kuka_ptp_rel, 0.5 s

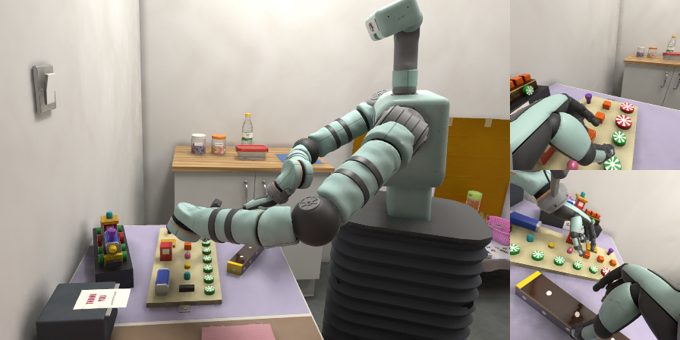R joints 69 -7 -75 82 54 -111 145, 386 212 69, 3 25 -97, 99 -13 0, 37, tips 13 5 105, 13 73 106, 5 37 63. L joints 35 58 -36 76 136 -57 -2, 519 261 57, -23 -67 -71, -93 36 -3, 20, tips 13 -17 104, 13 -62 105, 5 -37 63. Torso joints 259. Base. Camera 145 1145 517, 24 -93 -27, -96 -26 5

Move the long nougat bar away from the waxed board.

R: PTP_REL {A1 1.37, A2 0.29, A3 -3.70, A4 -1.57, A5 -0.03, A6 3.95, A7 1.30}
R: GRIP(37.4)
L: PTP_REL {A1 -0.02, A2 -0.17, A3 -0.01, A4 -0.28, A5 0.06, A6 -0.09, A7 -0.18}
L: GRIP(20.2)
SET_torso({t1 0.8})
